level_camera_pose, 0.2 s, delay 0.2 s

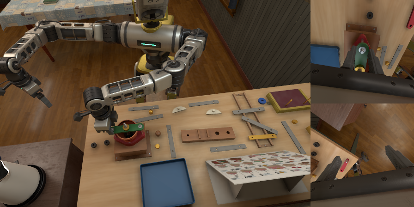R -564 608 465, 0 100 -1, -83 1 55, 107. L -212 624 316, 0 100 0, -1 0 100, 29. Base. Camera 827, -4 82 57, 100 4 0
R359652366500600499417501555107 L447656329500600500499500600029 B500500500

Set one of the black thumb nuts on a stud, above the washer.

R376658358504599490406507533069 L459643332500600500499500600029
